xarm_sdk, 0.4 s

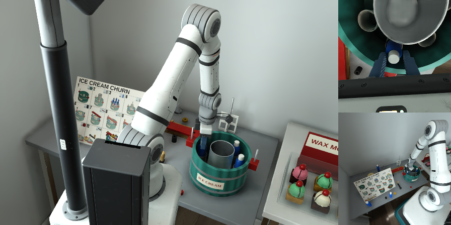R 438 -178 893, 0 0 -100, -100 -9 0, 34. Base. Camera -675 -182 1852, 80 11 -59, 18 -98 6
arm.set_servo_cartesian([438.1, -177.9, 892.8, -179.9, -0.1, -84.8])
arm.set_gripper_position(263)
base.move(0.0, 0.0, 0.0)

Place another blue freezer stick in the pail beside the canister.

arm.set_servo_cartesian([438.4, -177.9, 915.0, -179.8, -0.1, -84.8])
base.move(-0.2, 0.0, 0.0)
